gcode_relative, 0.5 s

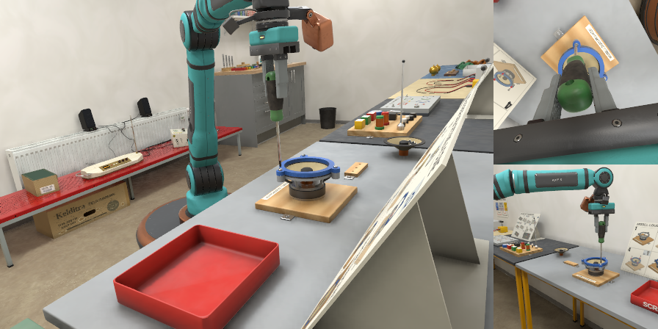R 777 -170 263, 0 0 -100, -99 10 0, 32. Camera 1368 -647 346, -80 53 -30, 57 82 -8

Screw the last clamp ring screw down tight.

G91 G1 X0.0 Y0.6 Z-9.6 A-0.2 B-0.2 C48.4 S22.4
